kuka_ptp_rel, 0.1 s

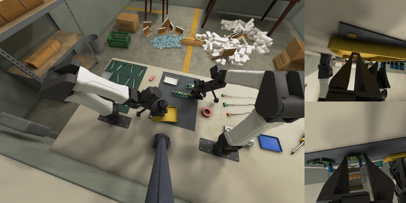R joints 16 11 122 35 47 -74, 348 -128 835, -5 70 -71, -100 -7 0, 39. L joints 65 -21 158 -5 80 -11, 160 30 839, 14 -74 -66, 99 17 2, 11. Camera -97 19 1448, 47 14 -87, 28 -96 0

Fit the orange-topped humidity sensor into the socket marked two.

R: GRIP(28.8)
L: PTP_REL {A1 2.14, A2 0.21, A3 -3.99, A4 4.62, A5 3.27, A6 -3.06}
L: GRIP(0.8)
